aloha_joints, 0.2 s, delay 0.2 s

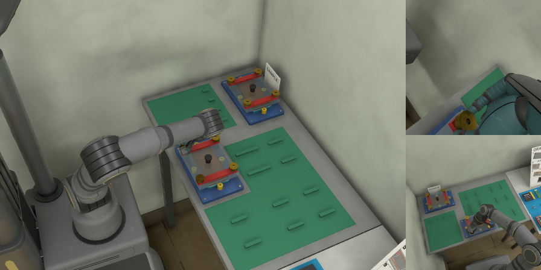R joints -100 -28 -89 118 9 66 -98, 348 93 860, 0 0 -100, -28 96 0, 12, tips 13 21 105, 13 57 106, 5 36 62. Torso joints 397. Base. Camera 89 -765 1923, 23 62 -75, 94 -35 0
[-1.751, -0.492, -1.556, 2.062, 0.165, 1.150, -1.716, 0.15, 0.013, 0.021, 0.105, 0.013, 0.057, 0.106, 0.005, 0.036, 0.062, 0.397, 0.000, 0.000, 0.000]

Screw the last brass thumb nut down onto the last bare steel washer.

[-1.751, -0.492, -1.557, 2.062, 0.164, 1.149, -1.716, 0.00, 0.017, 0.060, 0.085, 0.020, 0.020, 0.085, 0.006, 0.036, 0.056, 0.397, 0.000, 0.000, 0.000]
